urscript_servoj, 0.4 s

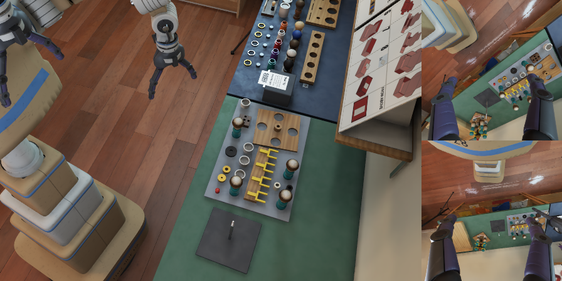R joints 157 -19 -130 52 47 101 -172, 268 51 604, 3 0 -100, 0 100 0, 126, tips 0 -74 146, 0 74 147. L joints 127 51 -117 106 -84 21 25, 378 368 337, 5 -2 -100, 44 90 0, 126, tips 0 75 146, 0 -74 147. Torso joints 614. Base. Camera 821 -211 1151, -25 48 -84, 87 50 2
servoj([2.7348, -0.3236, -2.2731, 0.9061, 0.8195, 1.7651, -3.0001]) # right
rq_move(0) # right
set_thumb([0.000, -0.074, 0.146]) # right
set_index([0.000, 0.074, 0.147]) # right
servoj([2.2126, 0.8835, -2.0382, 1.8427, -1.4616, 0.3634, 0.4449]) # left
rq_move(0) # left
set_thumb([0.000, 0.075, 0.146]) # left
set_index([0.000, -0.074, 0.147]) # left
set_torso([0.614])
set_base([0.000, 0.000, 0.0000])

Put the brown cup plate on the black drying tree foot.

servoj([2.7232, -0.3286, -2.2741, 0.8914, 0.8134, 1.7721, -3.0070]) # right
servoj([2.2081, 0.8781, -2.0416, 1.8274, -1.4593, 0.3644, 0.4349]) # left
set_base([0.040, 0.016, -0.0613])
